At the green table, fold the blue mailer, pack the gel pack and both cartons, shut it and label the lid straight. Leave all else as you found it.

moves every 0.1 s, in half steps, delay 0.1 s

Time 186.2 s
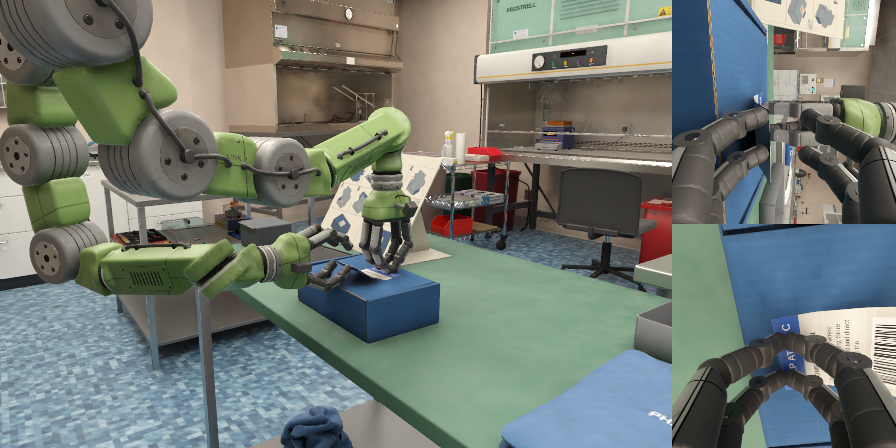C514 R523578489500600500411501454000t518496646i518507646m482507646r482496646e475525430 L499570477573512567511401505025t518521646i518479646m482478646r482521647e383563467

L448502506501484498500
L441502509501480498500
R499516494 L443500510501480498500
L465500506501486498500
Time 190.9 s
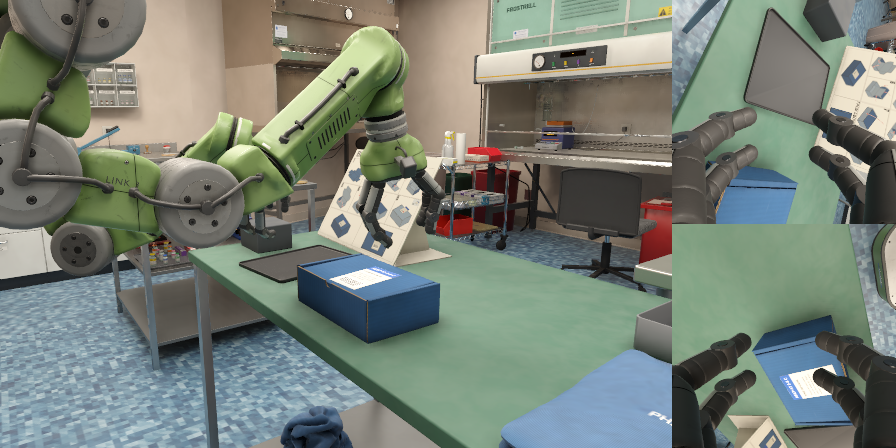C514 R525549443520596520404523483053t519465646i518534647m482534647r482466647e457529396 L465559514516568571539429559046t518531647i518469647m482469646r482531647e391559467

L498500499
hold
hold
hold
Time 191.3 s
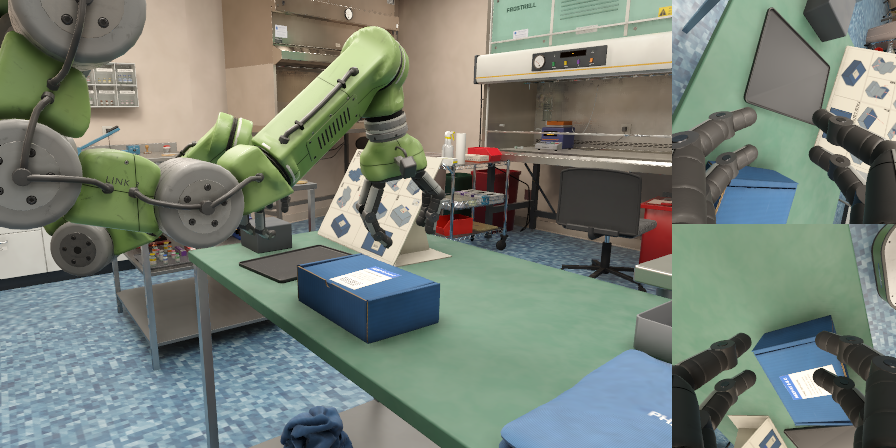C514 R525549443520596520404523483053t519465646i518534647m482534647r482466647e457529396 L465559514516568571539429559046t518531647i518469647m482469646r482531647e391559467

hold
hold
hold
hold
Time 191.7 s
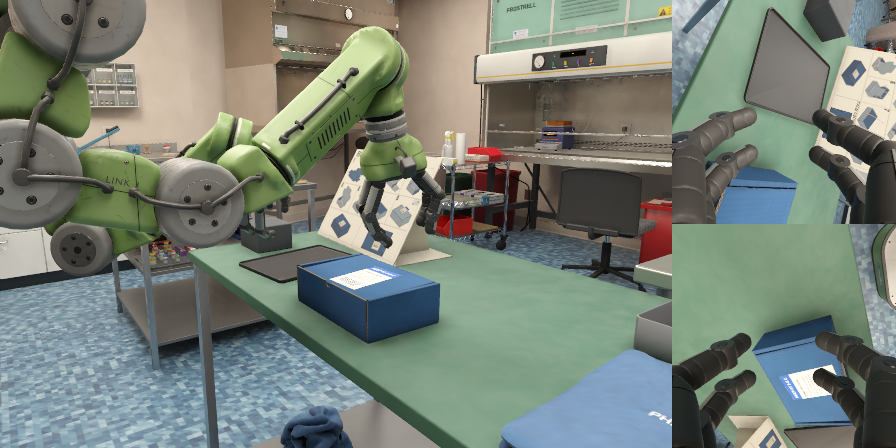C514 R525549443520596520404523483053t519465646i518534647m482534647r482466647e457529396 L465559514516568571539429559046t518531647i518469647m482469646r482531647e391559467

done
